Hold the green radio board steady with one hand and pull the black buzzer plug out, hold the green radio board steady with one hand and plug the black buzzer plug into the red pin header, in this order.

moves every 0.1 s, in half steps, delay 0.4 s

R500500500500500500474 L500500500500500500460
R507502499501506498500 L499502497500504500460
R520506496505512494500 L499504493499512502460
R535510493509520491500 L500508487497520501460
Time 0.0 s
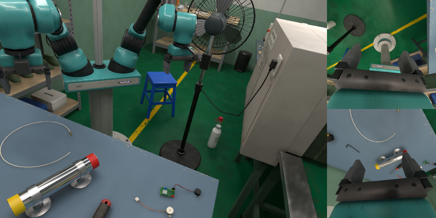C533 R411585388500600500588500547094 L528588464500600501412500453094

R547512490511528487500 L500512482496526503468
R556514490512532486500 L498514477496530503500
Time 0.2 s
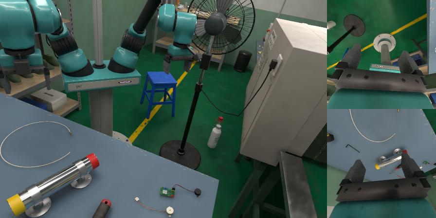C533 R411585388500600500588500547087 L528588464500600501412500453089

R560518488513532487500 L499516475496530503500
R562518488513530487500 L498516477496528503500
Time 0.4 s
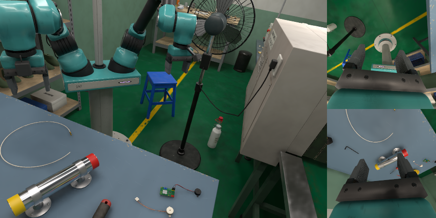C533 R414586388503600503591496541069 L528589463499600500409499458071

R563518487513532484500 L498516477496528503500
R563518487513532484500 L497516474495530502500
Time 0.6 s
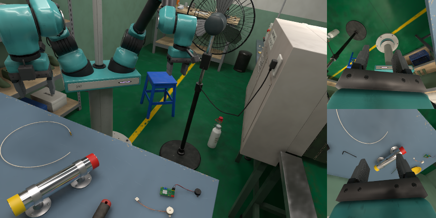C533 R420588387509599506595490530068 L528590461498600499405498469053

R561518486512532486500 L497518474496530503500
R563518487512532486500 L498518477496530503500
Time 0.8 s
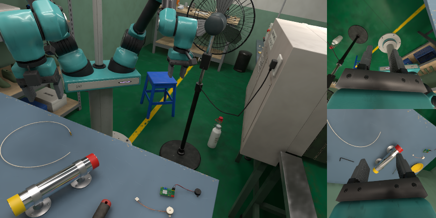C533 R427590385514598510597484518068 L527592458497600498402496480044

R561520486512530486500 L498518477496528503500
R561520486512530486500 L498518477496528503500
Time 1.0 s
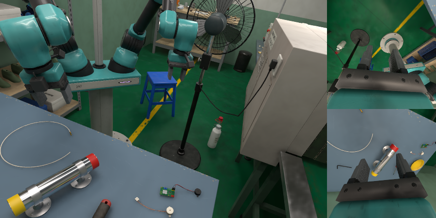C533 R434591384522597512597478505068 L527594456496600497401495490044

R563520487513532484500 L498518477496530503500
R561520486513532484500 L499518479495530502500
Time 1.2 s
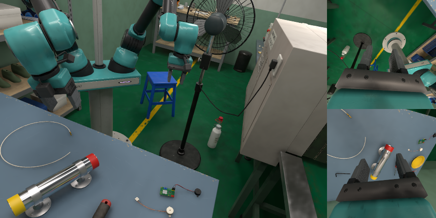C533 R441593382528595514596473492068 L527596453494600496400494503044

R561522486512532486500 L499520479495528502500
R561522486512532486500 L499520479497528501500
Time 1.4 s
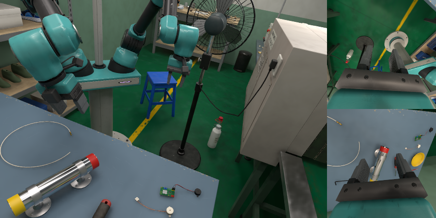C533 R447596381535593514593468479068 L527598450492600495401493514044

R559520485512530486500 L499520479497530501500
R559522485512530486500 L499520479496530503500
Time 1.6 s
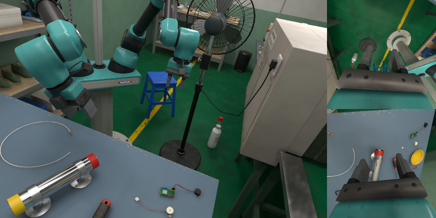C533 R454598379542590514587464466068 L527600448491599495404492525044

R562524484512532486500 L498520481496530503500
R557524484512532486500 L498520481496528503500
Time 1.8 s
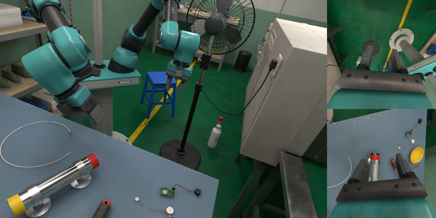C533 R461600378548587513580462454068 L526602445490599494407492536044

R557524484512532486500 L498522481496528503500
R557526484513532484500 L498522481496530503500
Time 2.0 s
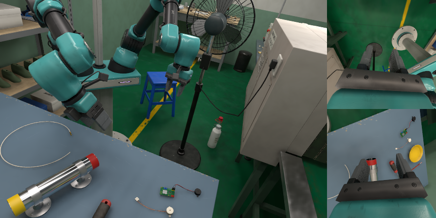C533 R468602376554583511572460443068 L526604443488599494412492547044

R557528484512532486500 L497524483496530503500
R557528484512532486500 L498524481495530502500
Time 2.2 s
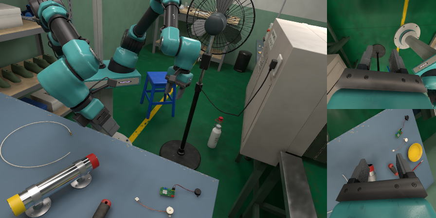C533 R475605374560580508563460433068 L526606441487599495418492556044

R556528486512532486500 L497524483496528503500
R553530484512532486500 L499522484496528503500
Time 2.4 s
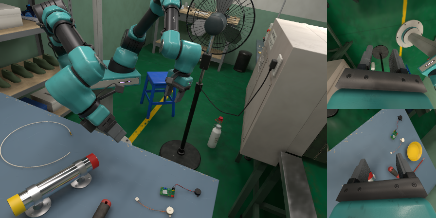C533 R479607373563577505554460426068 L526608439485599495423492563044

R555532483512532486500 L499524484496530503500
R553532484512532486500 L498524486496530503500
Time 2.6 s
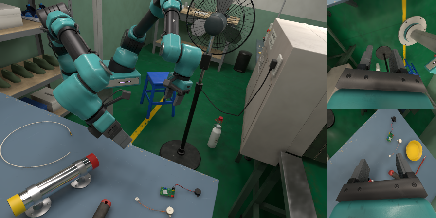C533 R487611371569573499540462417068 L526611437483598495433492574044

R553534484512532486500 L498526486496530503500
R550534485512532486500 L500526487496528503500
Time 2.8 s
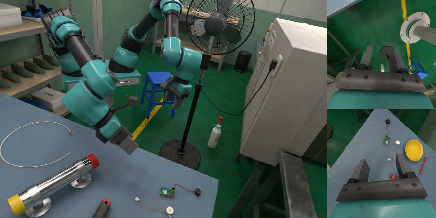C533 R493614369572569494527464411068 L525614435482598496442492581044

R550538485513532484500 L500528487497528501500
R548538484512532486500 L499526488496530500500
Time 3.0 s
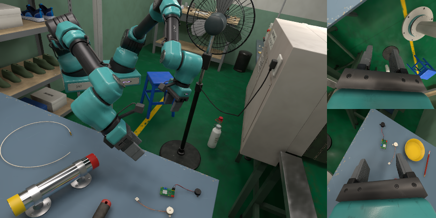C533 R500618367575565489514467407068 L525616433480598497452493587044

R547540486512530486500 L498526490496530503500
R545542487512532486500 L499526488496528503500
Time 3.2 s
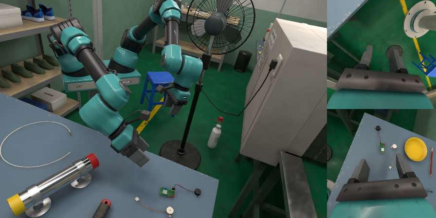C533 R505621366576562482501472404068 L525619432479598498462494592044

R542546488512532486500 L499526488496528503500
R539544488512532486500 L498526490496530503500
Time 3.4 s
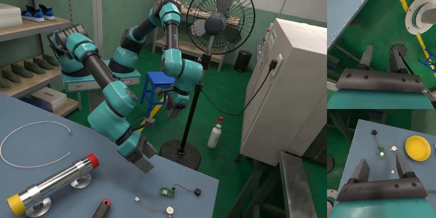C533 R511626364577559476488477403068 L525622430478598499472495596044

R533542488512532486500 L499524493496530503500
R528536489511528487500 L498522495496526503500
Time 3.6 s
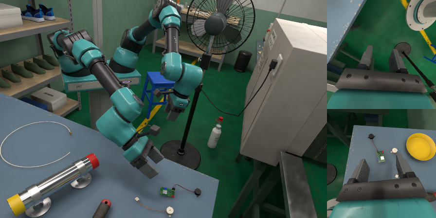C533 R516630362577556470475483405068 L525625429477597500483496599044

R520526492507522490500 L500514496497520501500
R511516496503514495500 L501510498497512501500
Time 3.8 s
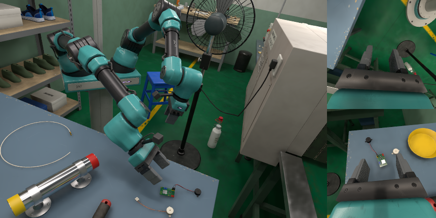C533 R520635361576553463463489408068 L525628428476597501495497600044

R504508500501506498500
L500500500500502500500
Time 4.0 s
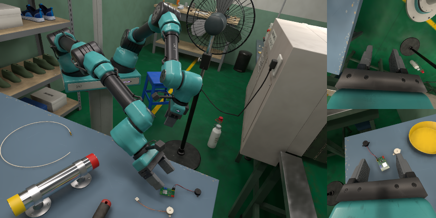C533 R524640360574551457452496412068 L525631427475597503506499600044

R500502500500502500500
hold
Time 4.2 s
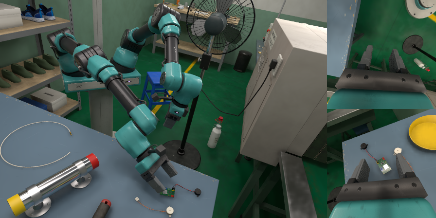C533 R526642359573550453446499416068 L525632427475597504513500599044

R500500500500500500500
hold
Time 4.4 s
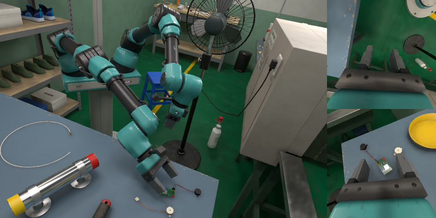C533 R526643359572550452444500417068 L525632427475597503514500599044

R500500500500500500485
R502504496
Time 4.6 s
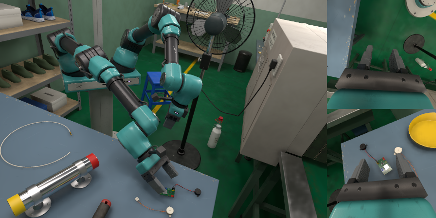C533 R526643359572550451444500417068 L525632427475597504515500599044

R505510494
R505518494500498500500
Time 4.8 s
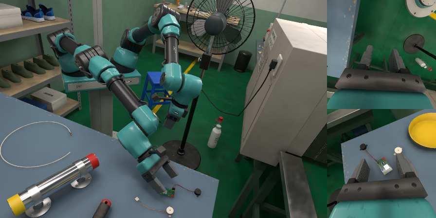C533 R526643359572550451444500417068 L525632427475597504515500599044

R505522494
R504524496
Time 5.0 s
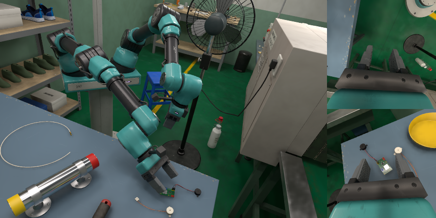C533 R526643359572550451444500417061 L525632427475597504514500599044

R504522500
R501516498
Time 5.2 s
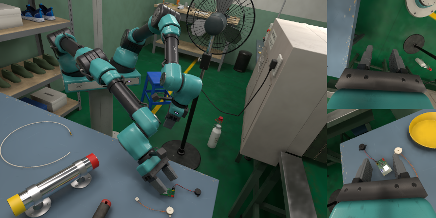C533 R527644358572550452444500417053 L525632427475597504514500599044

R501512498
R500506500
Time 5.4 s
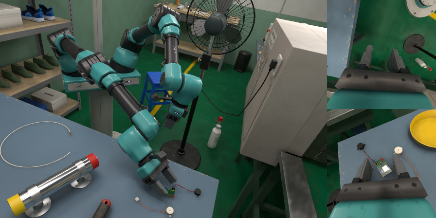C533 R527647357572550452445500417053 L525632427475597504514500599044

R500502500
hold
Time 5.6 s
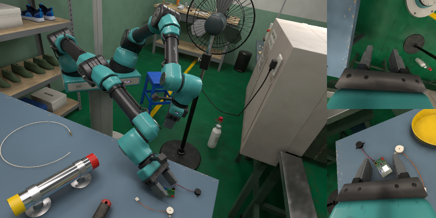C533 R528649357572550452445500417053 L525632427475597504514500599044

R500500500500500500460
R500500500500500500460
